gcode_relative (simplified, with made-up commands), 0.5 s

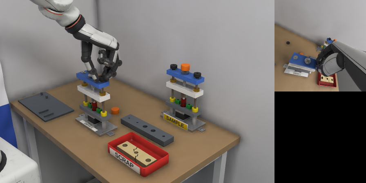R 539 44 219, -1 1 -100, 94 -35 -1, 13, tips 21 51 176, 34 86 178, 8 85 177, -15 61 80, -31 60 72. Base. Camera -166 -754 651, 67 61 -42, 66 -75 -1

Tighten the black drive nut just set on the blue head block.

G91 G1 X2.8 Y1.4 Z1.0 A-0.2 B-0.5 C-47.8 S0.2
